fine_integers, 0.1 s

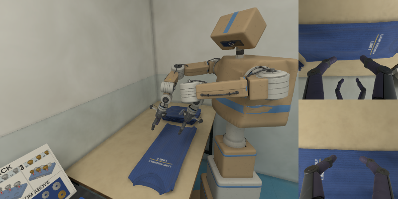R 495 -110 172, 39 -15 -91, -37 -93 0, 59, tips 0 -38 146, 0 37 147. L 319 -41 172, 39 -16 -91, 37 93 0, 59, tips 0 38 146, 0 -38 147. Base. Camera 412 859 692, 10 -94 -31, -99 -8 -9
49495,-10954,17165,29413,-5590,6456,5920,0,-3840,14604,0,3740,14658,31896,-4126,17232,5085,26616,-1116,5926,0,3829,14597,0,-3757,14665,0,0,0

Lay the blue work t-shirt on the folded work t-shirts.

49546,-11010,15659,29414,-5598,6467,5984,0,-3864,14607,0,3811,14661,31903,-4131,15739,5104,26614,-1098,5957,0,3799,14600,0,-3780,14668,1,-2,1
